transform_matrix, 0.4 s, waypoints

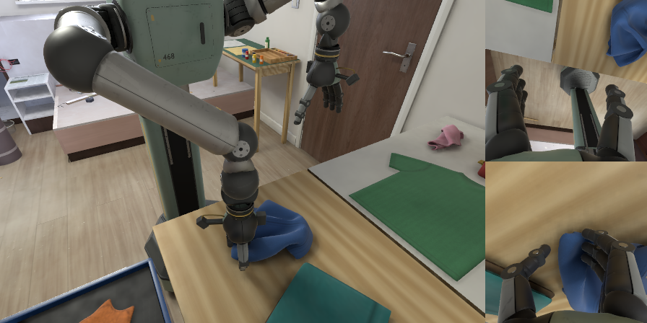R 593 -133 28, 1 0 -100, -87 49 -1, 50, tips 0 -35 145, 23 33 147, 0 33 147, -23 33 147. L 482 223 263, 0 0 -100, 0 -100 0, 126, tips 0 76 145, 23 -74 147, 0 -74 147, -23 -74 147. Base. Camera 910 -364 594, -65 48 -59, 60 80 0
right matrix: -0.488 -0.873 0.007 0.593 -0.873 0.488 -0.003 -0.133 -0.001 -0.008 -1.000 0.028; gripper: 0.050; thumb: 0.000 -0.035 0.145; index: 0.023 0.033 0.147; middle: 0.000 0.033 0.147; ring: -0.023 0.033 0.147
left matrix: 1.000 0.000 -0.002 0.482 0.000 -1.000 0.000 0.223 -0.002 0.000 -1.000 0.263; gripper: 0.126; thumb: 0.000 0.076 0.145; index: 0.023 -0.074 0.147; middle: 0.000 -0.074 0.147; ring: -0.023 -0.074 0.147
base: 0.000 0.000 0.000

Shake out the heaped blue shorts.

right matrix: -0.487 -0.873 0.009 0.592 -0.873 0.487 -0.003 -0.133 -0.002 -0.009 -1.000 0.022; gripper: 0.048; index: 0.023 0.031 0.147; middle: 0.000 0.031 0.147; ring: -0.023 0.032 0.147
left matrix: 1.000 0.001 -0.001 0.482 0.001 -1.000 0.000 0.223 -0.001 0.000 -1.000 0.263
